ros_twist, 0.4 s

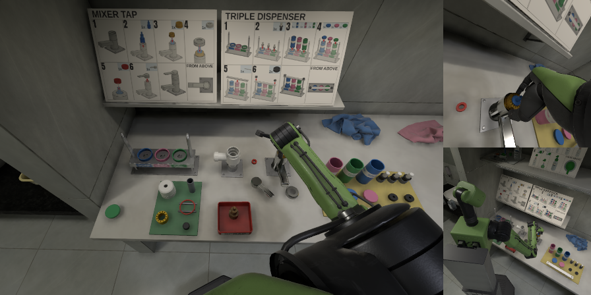R 457 -455 119, -4 -4 -100, 50 -87 1, 25, tips 15 19 124, 15 75 126, 7 44 64, -10 42 57. Base. Head -25 53. Camera 119 -31 787, 55 -25 -80, -42 -91 0

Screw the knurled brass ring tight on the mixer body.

twist: {linear: {x: -0.002, y: 0.005, z: 0.001}, angular: {x: -0.74, y: 0.53, z: 1.80}}
gripper: {position: 0.028}
thumb: {thumb_x: 0.000, thumb_y: 0.000, thumb_z: 0.000}
index: {index_x: 0.000, index_y: 0.000, index_z: 0.000}
middle: {middle_x: -0.002, middle_y: -0.001, middle_z: 0.014}
ring: {ring_x: 0.000, ring_y: -0.002, ring_z: 0.014}
cmd_vel: {linear: {x: 0.000, y: 0.000}, angular: {z: 0.000}}
head: {pan: 0.00, tilt: 0.00}
